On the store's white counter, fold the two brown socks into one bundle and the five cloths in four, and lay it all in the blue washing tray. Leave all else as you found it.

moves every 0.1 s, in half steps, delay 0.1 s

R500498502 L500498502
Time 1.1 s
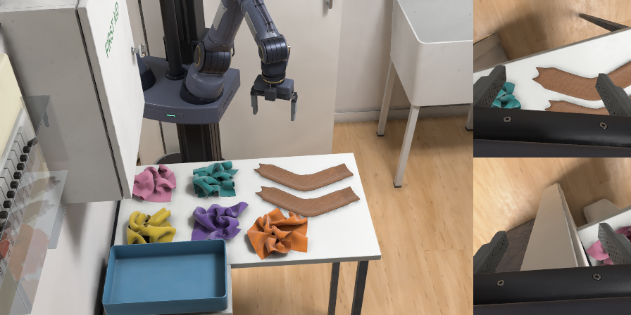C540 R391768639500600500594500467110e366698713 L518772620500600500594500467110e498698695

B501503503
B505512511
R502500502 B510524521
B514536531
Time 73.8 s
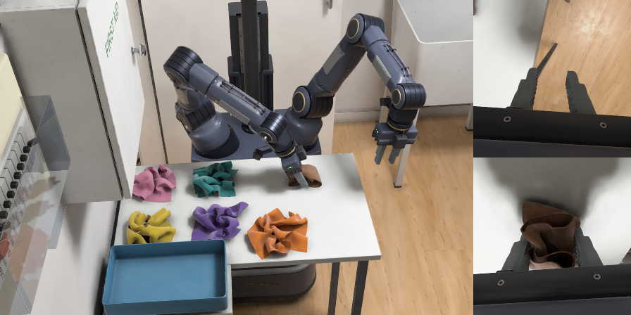C540 R540810587540591501498500600045e453723620 L596784576483599500596517520034e589720652

hold
hold
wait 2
R498494502
R498488502
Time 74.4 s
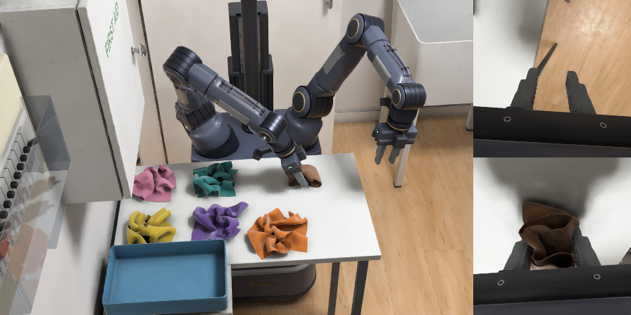C540 R540810588541591501498500600042e453723620 L596784576483599500596517520034e589720652

R500484500
R500482500
R498478500
R498474500498500500503
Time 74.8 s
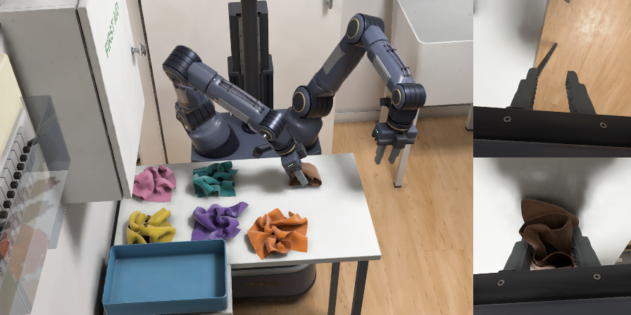C540 R540808587541591501498500600042e453723621 L596784576483599500596517520034e589720652

R494472496500504502500
R488468492500510504500
R482462489500514506500
R480460487500518506503
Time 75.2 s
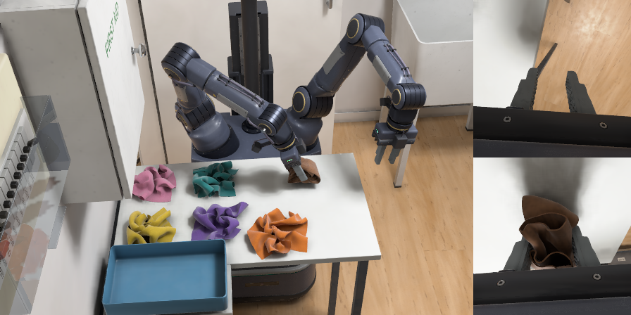C540 R539802586540592500501500600042e452721624 L596784576483599500596517520034e589720652

R480464485500518506497
R482468487498516506500
R488482494500510504500
hold
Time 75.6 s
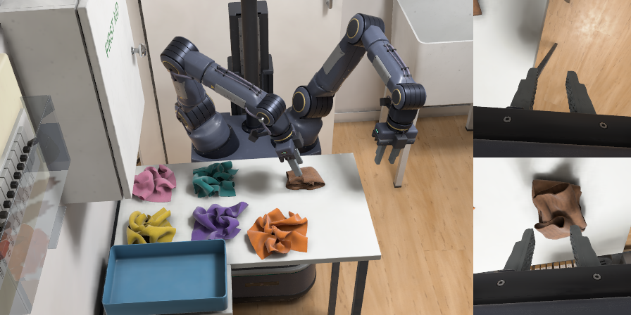C540 R535794583535593494514501599042e451719628 L596784576483599500597517520034e589720652

R498498502500500500500
hold
hold
hold
R500506506500494498519
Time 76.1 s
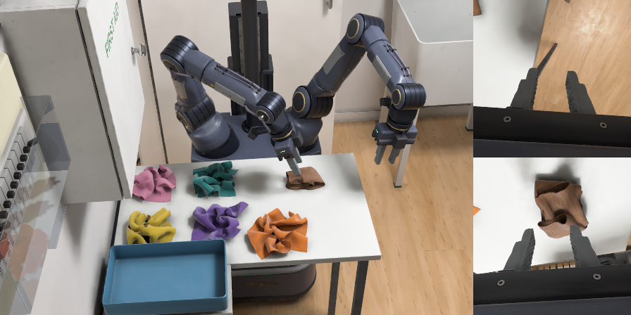C540 R535793583534594494515501599042e451719628 L596784576483599500597517520034e589720652

R502510510502488498540
R502514512502486498500
R504516512502486498540
R504518512500486496536
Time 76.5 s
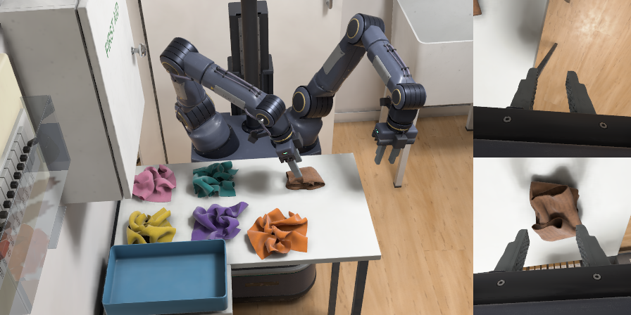C540 R535796584536593498507499600063e451720627 L596784576483599500596517520034e589720652

R506520510498486496500
R506526506498488496500
R508532502498492496500
R510536502498494496500
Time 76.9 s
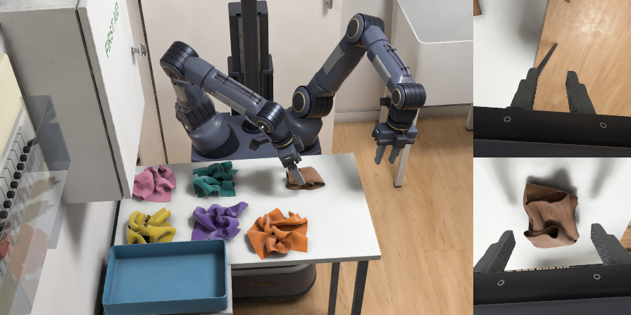C540 R537801586538592501498500600092e451721624 L596784576483599500597517520034e589720652

R510538502496494496500
R508534500496494498500
R506530502498496498500
R504516502
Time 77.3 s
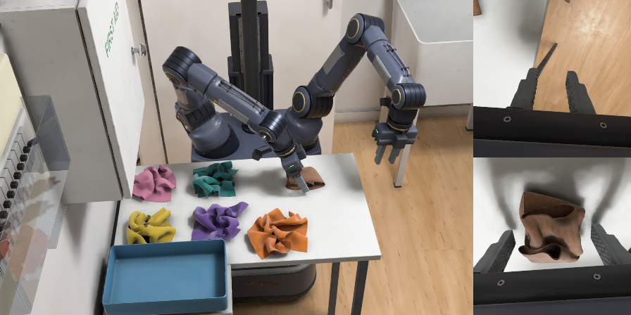C540 R539809586540592501493502600092e453723620 L596784576483599500597517520034e589720652

hold
hold
R500502502498500500497
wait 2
R500502502500500500496
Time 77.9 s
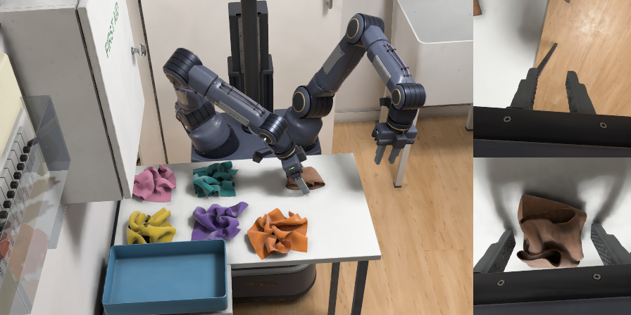C540 R540810586541591501493502600092e453724619 L596784576483599500597517520034e589720652

hold
R500502498498500498497
hold
R500500498496502500497
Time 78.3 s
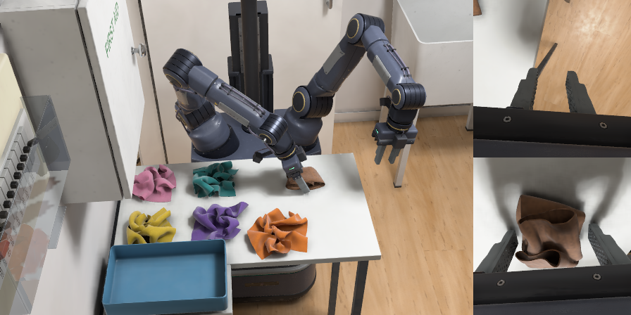C540 R540810586541591502492501600086e453724619 L596784576483599500597517520034e589720652

hold
R500500498498502500497
hold
R500502500498500500497
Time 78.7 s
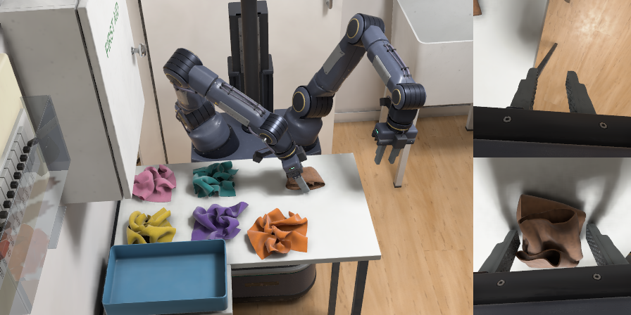C540 R540810586540591502493501600080e453724619 L596784576483599500597517520034e589720652

hold
R498500500498500498497
hold
R498500498498502500497
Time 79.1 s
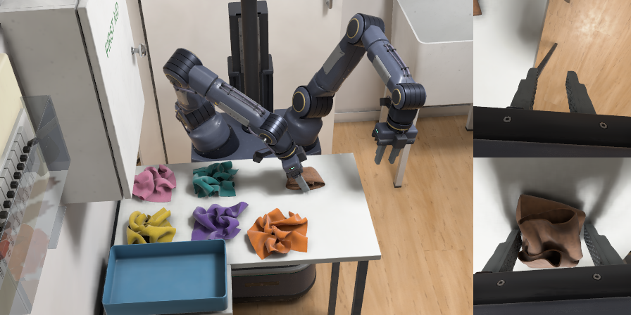C540 R540810586541591502492501600075e453724619 L596784576483599500597517520034e589720652

hold
R500500498498500500497
hold
R498500500498500500497
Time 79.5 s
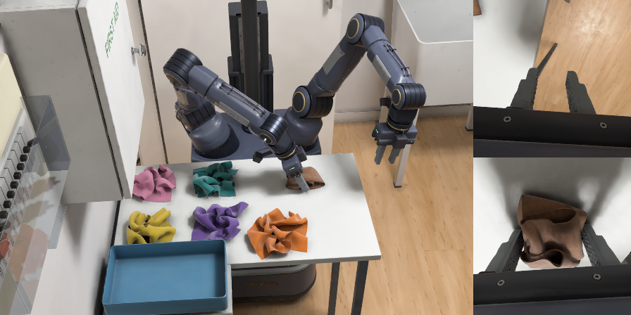C540 R540810586541591502493501600070e453724619 L596784576483599500597517520034e589720652

hold
R498500502498500500497
hold
R498500500498500500497
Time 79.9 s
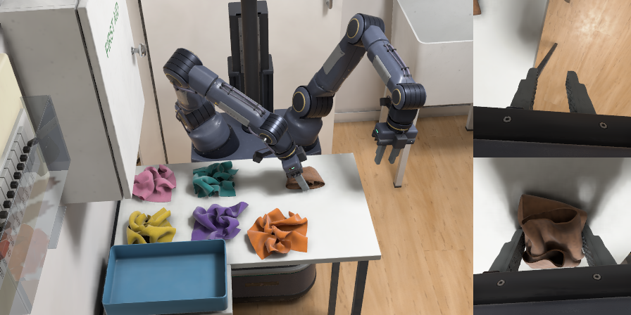C540 R540810586541591502493502600065e453724619 L596784576483599500596517520034e589720652

hold
R498500500498500500497
hold
R500502500498500500497
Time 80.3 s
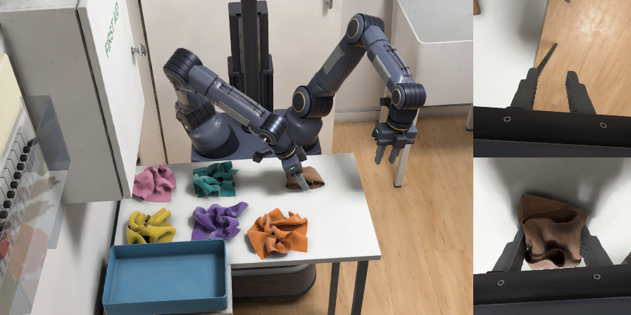C540 R540810586541591501493502600059e453724619 L596784576483599500597517520034e589720652

hold
R500502500500500500497
hold
R498500500498500498497
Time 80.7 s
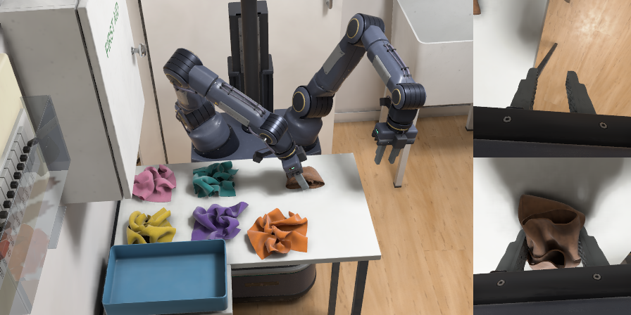C540 R540810586540591502492501600054e453724619 L596784576483599500597517520034e589720652

hold
R498500500498500500497
hold
R500500500498500500497
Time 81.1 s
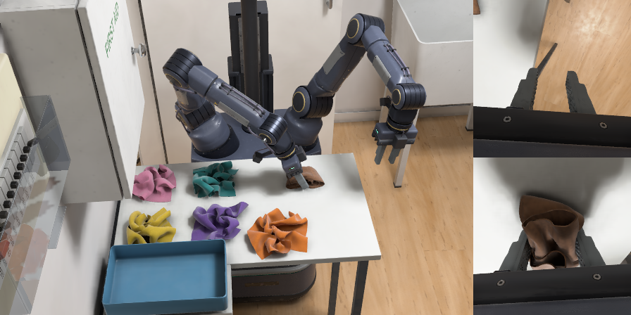C540 R540810586541591502492502600049e453724619 L596784576483599500596517520034e589720652

hold
R500500500500502500497
hold
R498500502498500500497
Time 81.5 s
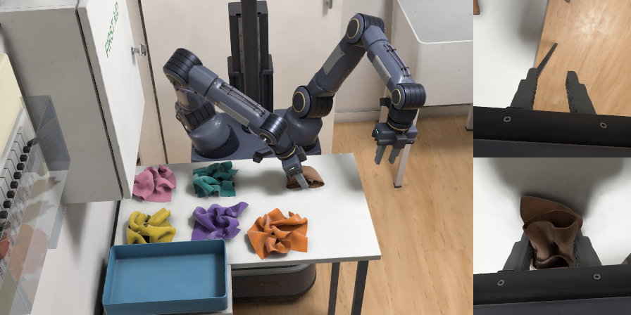C540 R540810586541591501493502600043e453724619 L596784576483599500597517520034e589720652

hold
R498500502500500500497
hold
R498500502500500500497
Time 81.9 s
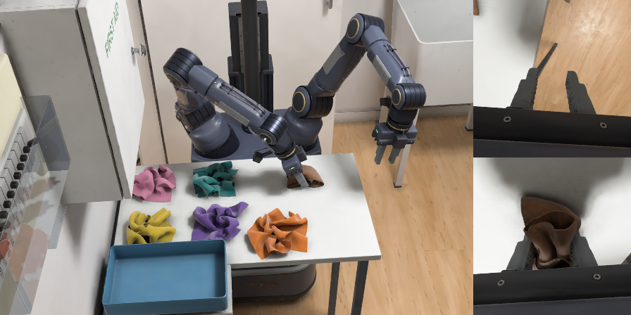C540 R540810586541591501493502600038e453724619 L596784576483599500596517520034e589720652

hold
R498500500498500500497
hold
R500500500500500500497
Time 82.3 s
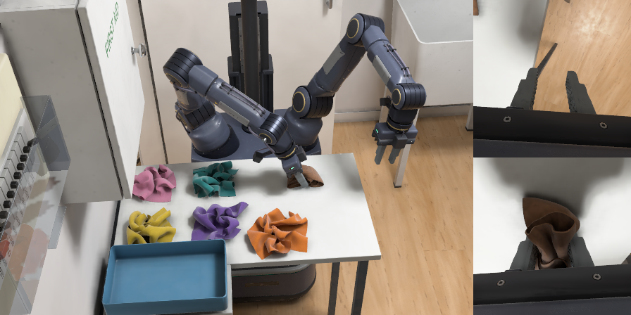C540 R540810586541591501493502600033e453724619 L596784576483599500597517520034e589720652

hold
R500500502500500500497
hold
R498500502498500500497
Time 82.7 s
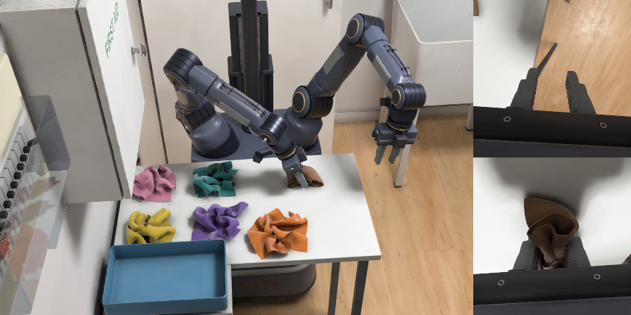C540 R540810586540591501493502600028e453724619 L596784576483599500597517520034e589720652

hold
R498500502500500500497
hold
R498500502500500500497
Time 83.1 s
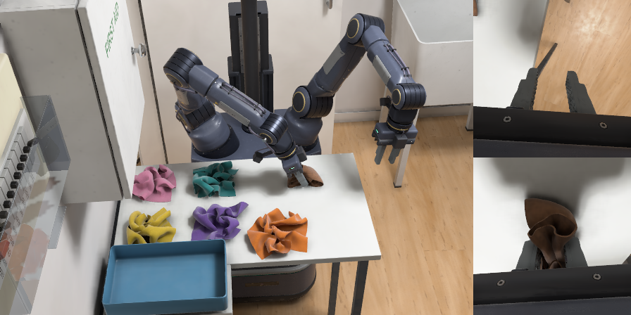C540 R540810586540591501493502600023e453724619 L596784576483599500596517520034e589720652

hold
hold
R498494502500500500497
R498488502
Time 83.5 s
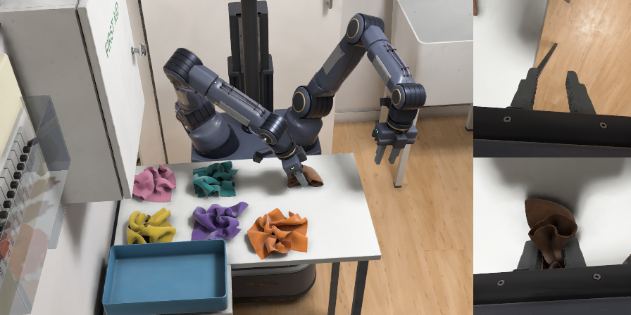C540 R540810586540591501493502600020e453724619 L596784576483599500596517520034e589720652

R500484500
R500480500500500498497
R498478500
R496476500500502500500
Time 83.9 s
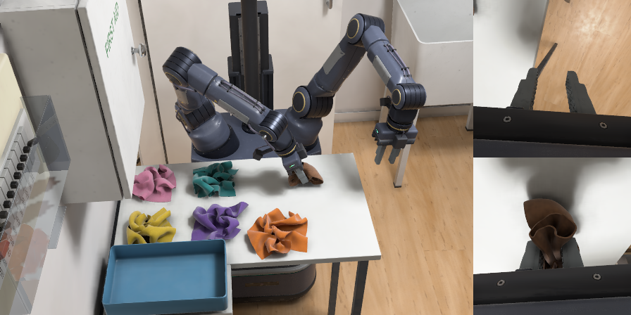C540 R540807585541591501493502600018e453723620 L596784576483599500596517520034e589720652

R494472498500506502500
R490466494500510504500
R484462489500514506500
R480460487500520506500
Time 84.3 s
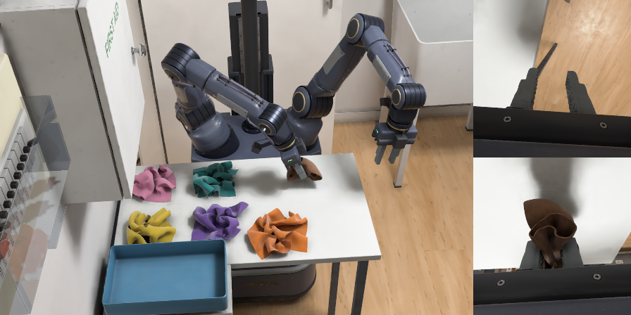C540 R538801584539592499498502600018e452722623 L596784576483599500597517520034e589720653

R478462487500520506500
R480468491500518506500
R488480496
hold
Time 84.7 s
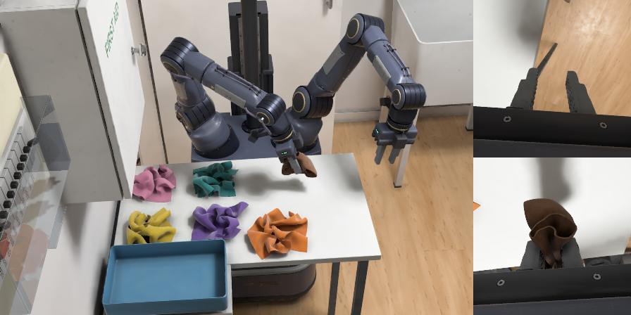C540 R535793582535594494511502599018e451719627 L596784576483599500597517520034e589720652

hold
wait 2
R498498502500502500500
hold
hold
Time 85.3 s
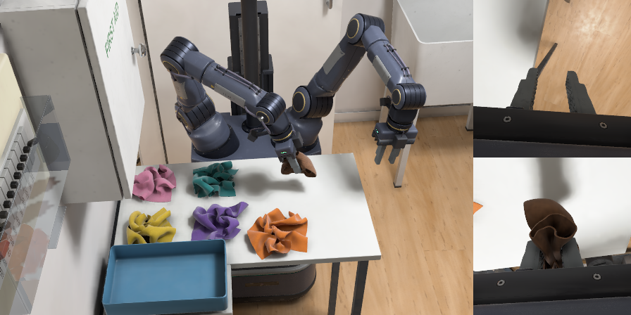C540 R535793581534594494512502599018e451719627 L596784576483599500597517520034e589720652

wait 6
R496498500
R481494483500508502500
R461488463500518504500
R448484450500524504500
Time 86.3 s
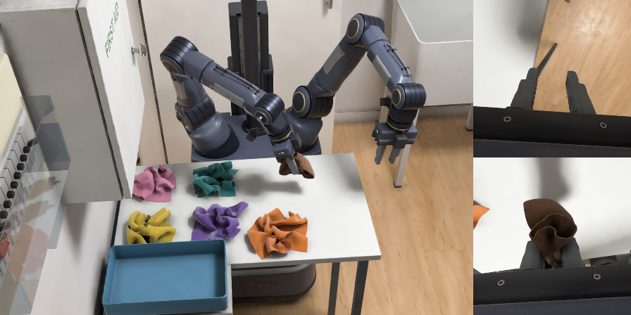C540 R532793579533594492516502599018e451719628 L596784576483599500596517520034e589720652

R440482444500526506500
R436480440498528506497
R434480436498532506496
R430482432496534504508
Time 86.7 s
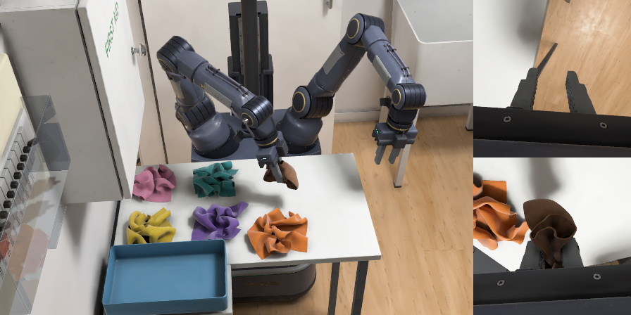C540 R520789566527595486535504594018e448719628 L596784576483599500596517520034e589720652

R428484432496532504500
R430488434496532504497
R430492434496532504500
R434496434496530504500
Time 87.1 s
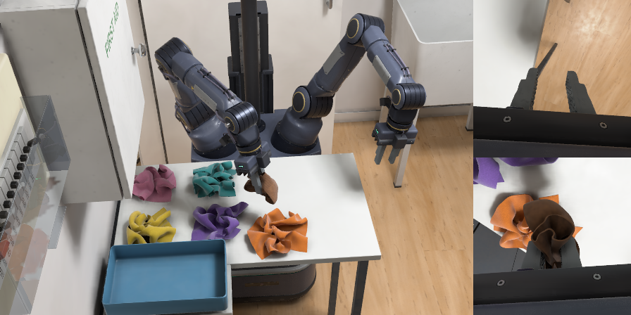C540 R505786551520595478556507582017e447720627 L596784576483599500597517520034e589720653

R436498436494530504500
R436500434494530504500
R436500432494530502500
R436500432492530500500
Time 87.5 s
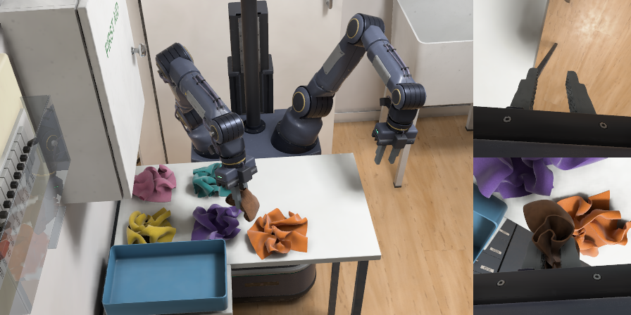C540 R491786537512595471573511568015e447722623 L596784576483599500597517520034e589720653

R436500432492532502500
R436498432492532502500
R436500434490530502500
R434502440490528500500
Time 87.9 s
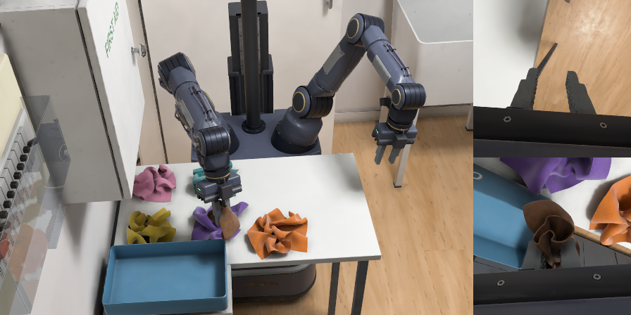C540 R478786522504593465586515549014e448725617 L596784576483599500597517520034e589720653

R432502442490528500500
R432502448492526500500
R430502454492524502500
R423504457492524502500
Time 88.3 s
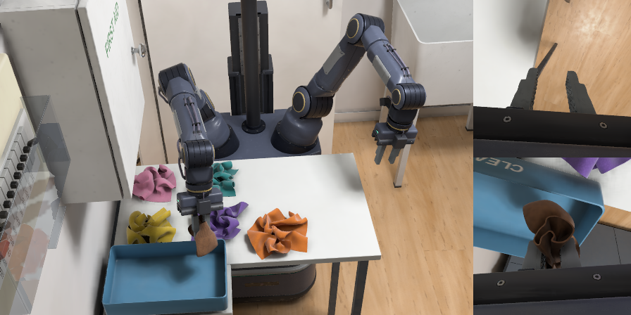C540 R463787509496591459594517530014e449730611 L596784576483599500597517520034e589720653

R415506459492524502500
R411510461492524500500
R407514463492524500500
R409518467492522502500
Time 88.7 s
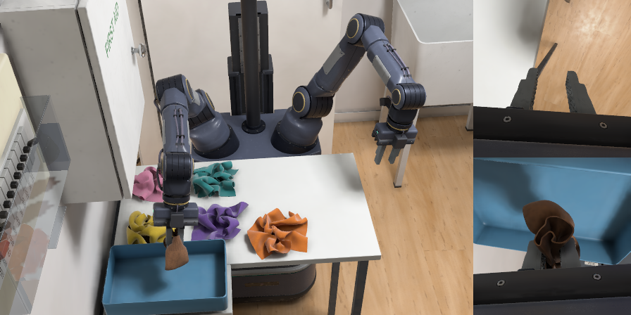C540 R445789500488589456598519512014e446735605 L596784576483599500597517520034e589720653

R413518473492518504500
R425520479494514504500
R438520486494510502500
R454524492496506502500
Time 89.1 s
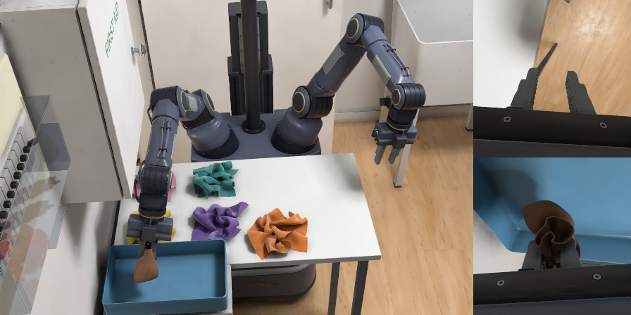C540 R428794494481586453598521499014e442741601 L596784576483599500597517520034e589720653

R464526499498502504500
R470528501500502504500
R474530499
R478532501500500502500
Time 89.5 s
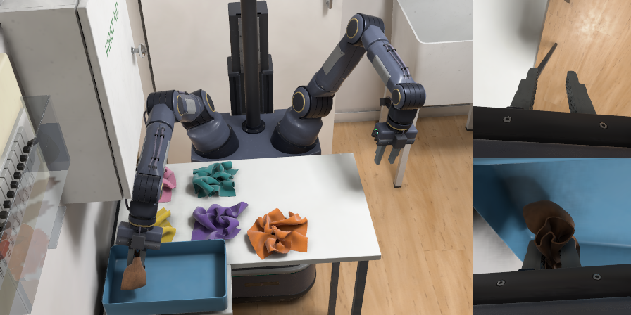C540 R420800493478585453597523496014e439743599 L596784576483599500597517520034e589720653

R480532501500500502500
R484526501
R488522502500500502500
R492512502
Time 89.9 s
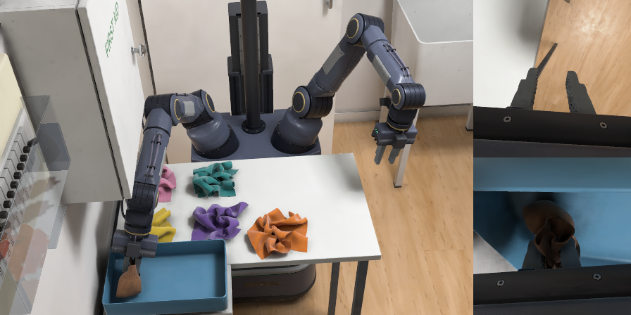C540 R417807493477585453597524496014e437745598 L596784576483599500597517520034e589720653

hold
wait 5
R502498502
hold
R500500502
